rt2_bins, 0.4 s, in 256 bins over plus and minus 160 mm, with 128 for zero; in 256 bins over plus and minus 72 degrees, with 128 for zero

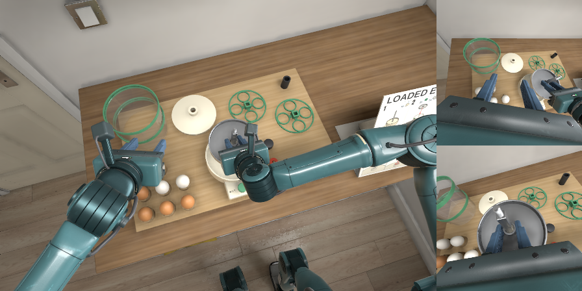R 532 32 1042, 73 0 -69, -1 -100 0, 25. L 524 232 1186, 67 -26 -70, -35 -94 1, 50. Base. Camera 293 134 1682, 35 -8 -93, -28 -96 -2

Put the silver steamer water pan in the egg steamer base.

0 128 128 69 128 128 128 255 128 128 128 128 128 128 138 128 128 128
